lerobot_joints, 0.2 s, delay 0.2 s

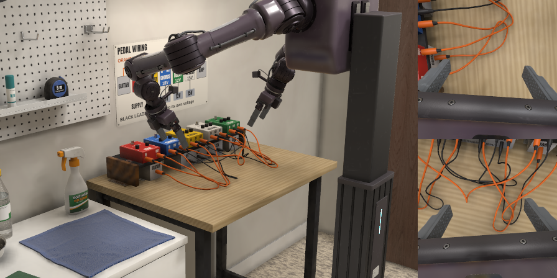R joints 45 55 -83 125 -47 -55 117, 389 -127 186, 44 11 -89, 24 -97 0, 110. L joints 50 60 -67 84 -73 11 6, 444 267 183, -10 -46 -88, -98 21 0, 110. Torso joints 913. Base. Camera -833 1639 741, 61 -74 -28, -77 -64 1
{"right_j1.pos": 45.4, "right_j2.pos": 55.3, "right_j3.pos": -82.7, "right_j4.pos": 124.6, "right_j5.pos": -46.9, "right_j6.pos": -54.5, "right_j7.pos": 116.8, "right_grip.pos": 100, "left_j1.pos": 50.2, "left_j2.pos": 59.6, "left_j3.pos": -66.8, "left_j4.pos": 84.1, "left_j5.pos": -72.7, "left_j6.pos": 10.6, "left_j7.pos": 6.0, "left_grip.pos": 100, "t1.pos": 913.3, "forward.pos": 0.0, "left.pos": 0.0, "turn_left.pos": 0.0}

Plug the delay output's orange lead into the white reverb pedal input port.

{"right_j1.pos": 46.1, "right_j2.pos": 57.4, "right_j3.pos": -85.5, "right_j4.pos": 126.1, "right_j5.pos": -42.3, "right_j6.pos": -54.5, "right_j7.pos": 113.6, "right_grip.pos": 100, "left_j1.pos": 50.2, "left_j2.pos": 59.6, "left_j3.pos": -66.8, "left_j4.pos": 84.1, "left_j5.pos": -72.7, "left_j6.pos": 10.6, "left_j7.pos": 6.0, "left_grip.pos": 100, "t1.pos": 913.4, "forward.pos": 0.2, "left.pos": 0.0, "turn_left.pos": 0.0}
